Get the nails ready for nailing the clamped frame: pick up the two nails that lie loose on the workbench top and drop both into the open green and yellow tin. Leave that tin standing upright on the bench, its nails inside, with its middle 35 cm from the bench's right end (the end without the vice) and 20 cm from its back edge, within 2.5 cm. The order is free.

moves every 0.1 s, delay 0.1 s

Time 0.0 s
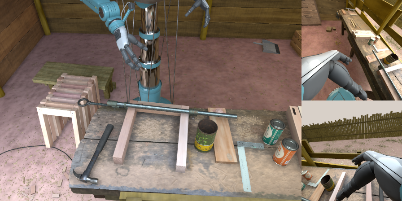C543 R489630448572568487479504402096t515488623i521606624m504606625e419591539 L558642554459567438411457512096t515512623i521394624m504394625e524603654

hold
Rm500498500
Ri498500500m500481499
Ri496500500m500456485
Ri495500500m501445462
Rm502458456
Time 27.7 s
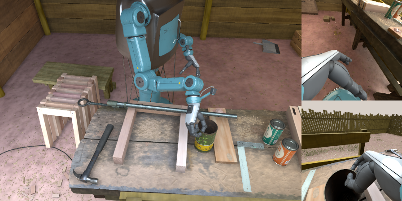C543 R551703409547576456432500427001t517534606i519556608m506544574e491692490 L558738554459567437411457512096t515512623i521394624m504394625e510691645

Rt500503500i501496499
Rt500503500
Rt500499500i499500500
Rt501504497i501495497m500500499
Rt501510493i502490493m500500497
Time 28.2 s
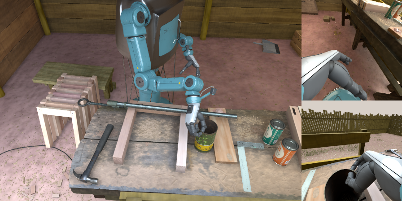C543 R551703409547576456432500427000t517536607i519553608m506544574e491692490 L558738554459567437411457512096t515512623i521394624m504394625e510691645

Rt502514491i503487491
Rm500500497
R500498500t502515492i503486491m500500497
R500495500m500500497
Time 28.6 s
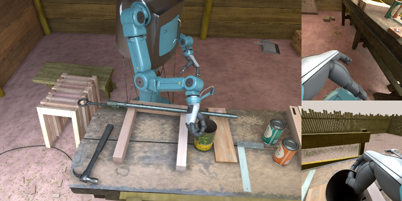C543 R551703409547576456432500427000t517537605i519551607m506544571e491692490 L558738554459567437411457512096t515512623i521394624m504394625e510691645

R500491500m500500497e499498495
R500488500m500500497
R500487500
R500488500m500500497
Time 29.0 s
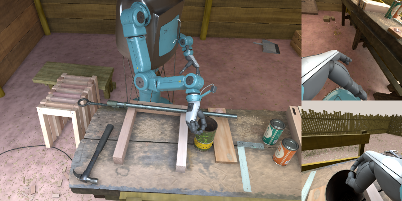C543 R551699409547576456432500427000t517537606i519551608m507544567e491692488 L558738554459567438411457512096t515512623i521394624m504394625e510691645

R500491500
Rm500500497
hold
hold
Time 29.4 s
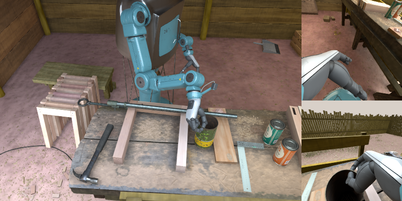C543 R551696409547576456432500427000t517537606i519551608m507544564e492691487 L558738554459567437411457512096t515512623i521394624m504394625e510691645

R500492500
R498483500
R492475499500499499500
R483472497500498500500
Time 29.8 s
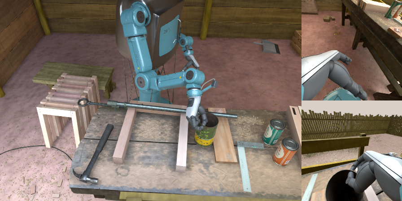C543 R551692409547576456432500426000t517537606i519551608m507544563e492690487 L558738554459567437411457512096t515512623i521394624m504394625e509691645

R471475494500497500500
R461481493500495500500e470499490
R456488492500494500500e462501494
R454493492500495500500e461501498
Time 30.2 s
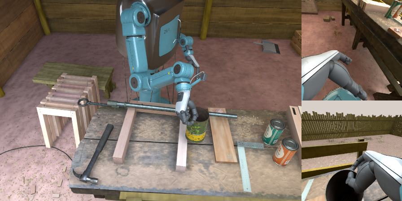C543 R538682407550576459437500423000t517537606i519551608m507544563e485690483 L558738554459567437411457512096t515512623i521394624m504394625e510691645

R453497492500495500500
R453499491501495500500
R453501491501495500500
R453503492500495500500
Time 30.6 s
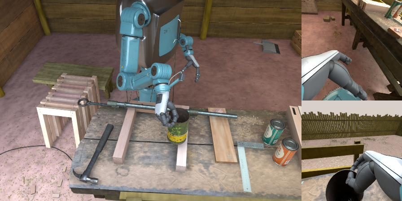C543 R518681404553576463443500418000t517537606i519551608m507544563e469690484 L558738554459567437411457512096t515512623i521394624m504394625e510691645

R454508492500495500500
R456513492500495500500
R464523493500496500500
R473532495500497500500e481504521
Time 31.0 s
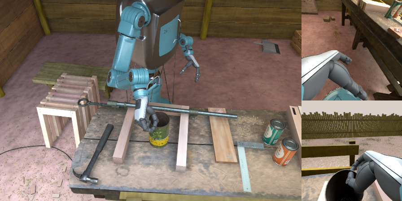C543 R499685401556576467449500414000t517537606i519551608m507544563e455690489 L558738554459567438411457512096t515512623i521394624m504394625e510691645

R485534498e489505519
R495530500e497506515
R500523500
R501516500
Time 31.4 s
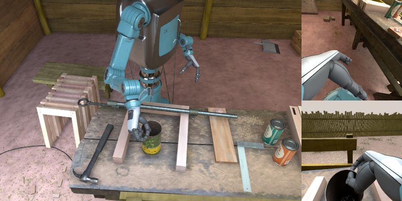C543 R494698400557576469451500413000t517537606i519551608m507544563e450692497 L558738554459567438411457512096t515512623i521394624m504394625e510691645

R500511500
R500509500
R500506500
hold
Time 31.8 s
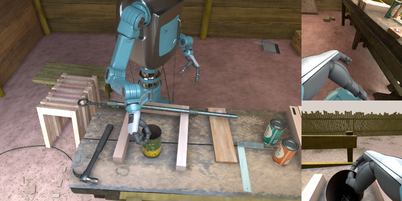C543 R494703400557576468451500413000t517537606i519551608m507544563e451694499 L558737554459567437411457512096t515512623i521394624m504394625e509691645

hold
Rt502511494i503489493m500501500
Rt501504498i501496498
Rt500499500i500501500m500499500
Rt500498500m500499500
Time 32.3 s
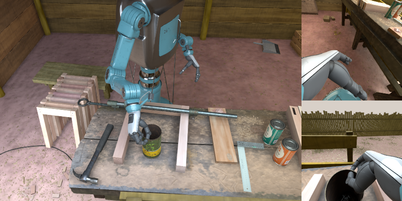C543 R494703400557576468451500413000t518537606i519551608m507545563e451694499 L558738554459567437411457512096t515512623i521394624m504394625e510691645

Rt499498500i499502500
Rt500497500i500503500
Rt500494500i499507500m500500502
Rt499489501i498513500m500499505
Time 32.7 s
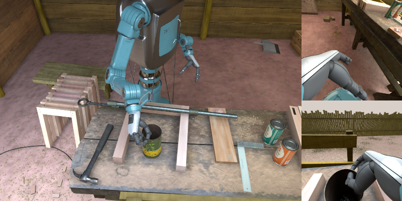C543 R494703400557576469451500413000t517535606i519553608m507544563e451694500 L558738554459567437411457512096t515512623i521394624m504394625e510691645

Rt499489500i498514500m500500509
Rt500494501m500499507
Rt500499500m500500506
Rt500502500
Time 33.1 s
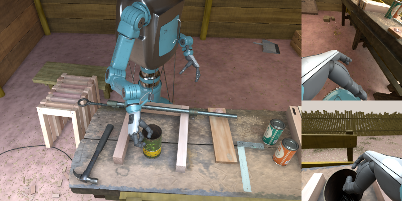C543 R494703400557576469451500413017t517523606i517567608m507543571e451694500 L558738554459567437411457512096t515512623i521394624m504394625e510691645

R500499500
R500493500
R500486500
R500479500
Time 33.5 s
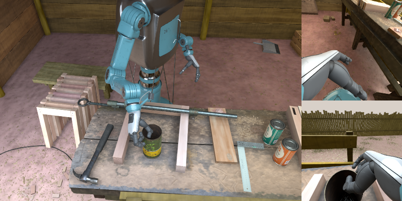C543 R494701400557576468451500413016t517525606i517569608m507543574e451694499 L558738554459567437411457512096t515512623i521394624m504394625e510691645

R500476500
R500478500
R500483500
R500491500
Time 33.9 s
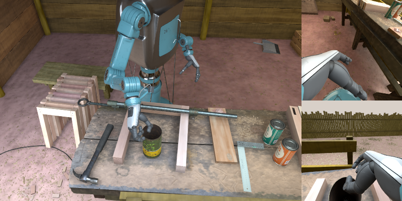C543 R494692400557576468451500413016t517525606i517569608m507543574e450692495 L558738554459567437411457512096t515512623i521394624m504394625e510691645

R500497500
hold
hold
R500494500t499494500i499505500
R499488500t499489503i499511502
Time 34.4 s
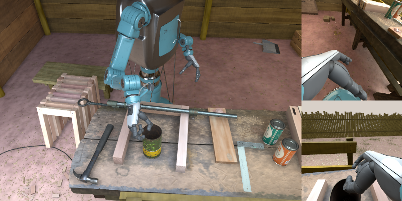C543 R494691400557576469451500413016t517525606i517569608m507543574e450691494 L558738554459567437411457512096t515512623i521394624m504394625e510691645

R498481501t498485510i498515510
R496476502t499485515i499514517e494492490
R493474503t502484514i500516514
R492477505t503481508i500516506
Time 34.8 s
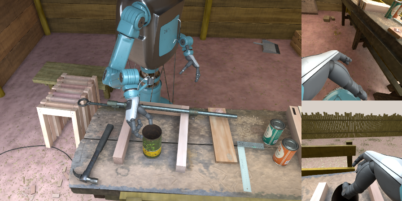C543 R493682401557576468451500413043t515508619i515588622m507543574e449689491 L558737554459567437411457512096t515512623i521394624m504394625e509691645

R493482504t502483502i501514500
R494487503t498489499i500510498
R496493501
hold
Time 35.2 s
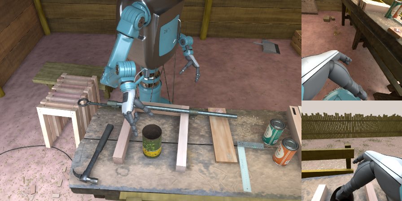C543 R490675402557576468451500413070t516489623i515605624m507543574e447687488 L558738554459567437411457512096t515512623i521394624m504394625e510691645

hold
hold
hold
hold
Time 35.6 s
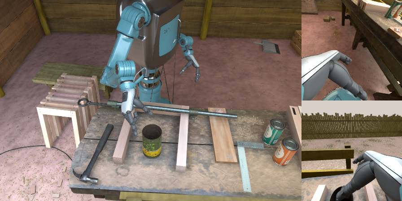C543 R490675402557576468451500413071t515488623i515604624m507543574e447686488 L558738554459567437411457512096t515512623i521394624m504394625e510691645

hold
hold
hold
hold
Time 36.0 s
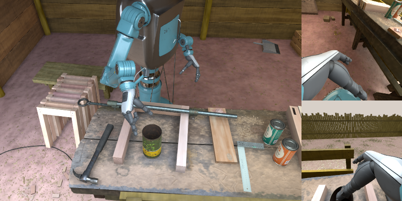C543 R490675402557576468451500413071t515488623i515604624m507543574e447686488 L558738554459567437411457512096t515512623i521394624m504394625e510691645

done
